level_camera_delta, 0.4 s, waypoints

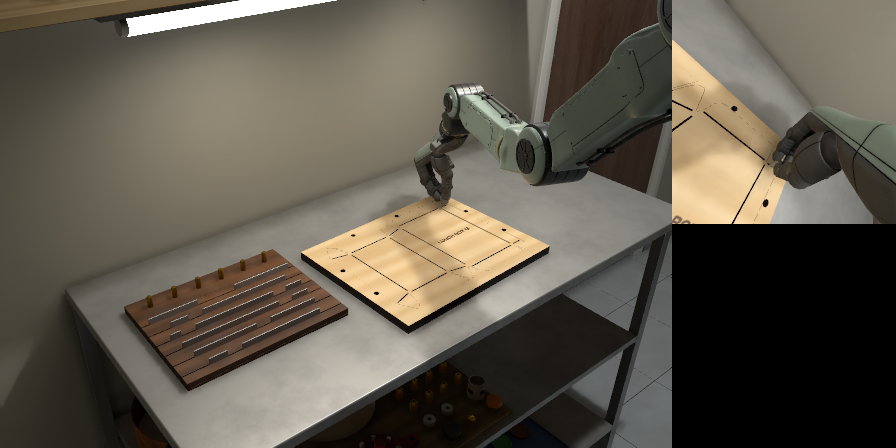R 244 746 1422, 30 95 -5, -59 23 77, 0, tips 20 47 148, 30 64 150, 8 64 149, -13 52 67. Camera 798, 0 50 86, 100 1 0

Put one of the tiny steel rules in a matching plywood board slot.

R498503501499501499500t501509497i499496498m500496498r500499501
